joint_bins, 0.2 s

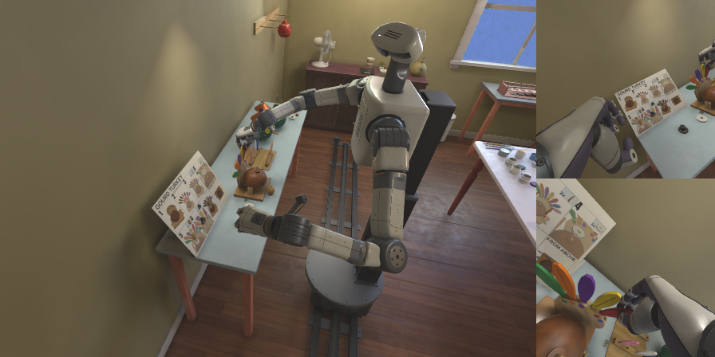R joints 60 33 -74 96 25 -81 65, 624 -155 916, 6 -15 -99, 99 -10 7, 0, tips 15 39 124, 24 54 125, 6 53 125, -10 43 56, -22 42 51. L joints -6 46 35 104 89 -74 -20, 470 441 1027, 22 -41 -88, -91 25 -34, 13, tips 17 -27 106, 18 -66 108, 7 -44 74, -10 -41 66, -21 -39 60. Torso joints 743. Base. Camera 349 1047 1708, 9 -77 -63, -99 -15 4

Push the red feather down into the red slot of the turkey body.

128 128 128 128 128 128 128 0 128 128 128 128 128 128 128 128 128 128 128 128 128 128 128 128 128 128 128 128 128 128 34 128 128 128 128 128 128 128 128 128 128 128 128 128 128 128 128 128 128 128
